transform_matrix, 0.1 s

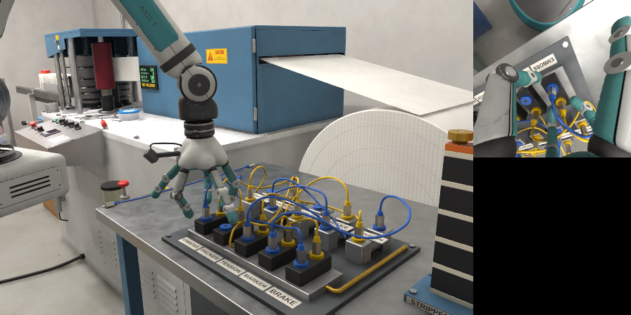R 338 -290 880, 0 0 -100, 98 -18 0, 66, tips 0 -41 143, 112 -36 129, 24 33 143, -24 33 143, -113 -37 129. Base. Camera -289 -756 1189, 82 50 -26, 51 -86 -3
matrix: 0.175 0.984 0.002 0.338 0.984 -0.175 -0.005 -0.290 -0.004 0.003 -1.000 0.880; gripper: 0.066; thumb: 0.000 -0.041 0.143; index: 0.112 -0.036 0.129; middle: 0.024 0.033 0.143; ring: -0.024 0.033 0.143; little: -0.113 -0.037 0.129
base: 0.000 0.000 0.000

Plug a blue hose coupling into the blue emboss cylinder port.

matrix: 0.175 0.985 0.001 0.336 0.985 -0.175 -0.004 -0.285 -0.004 0.002 -1.000 0.887; index: 0.113 -0.036 0.129; middle: 0.025 0.034 0.143; little: -0.113 -0.036 0.129
